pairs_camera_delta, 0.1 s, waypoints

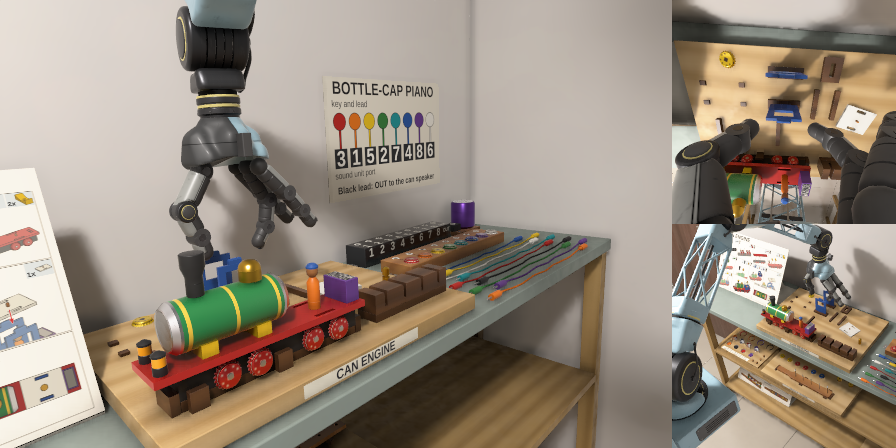R -152 23 665, 6 98 19, 73 -17 67, 66, tips 0 -46 176, 30 125 157, 0 43 178, -30 124 157. Camera 280, -6 -98 -19

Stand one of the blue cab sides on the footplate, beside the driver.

position x=-1 y=+5 z=+1 rotation rx=+0.2 ry=-0.1 rz=+0.4 grip=+1 thumb thumb_x=+0 thumb_y=+0 thumb_z=+0 index index_x=+0 index_y=+0 index_z=+0 middle middle_x=+0 middle_y=+0 middle_z=+0 ring ring_x=+0 ring_y=+0 ring_z=+0
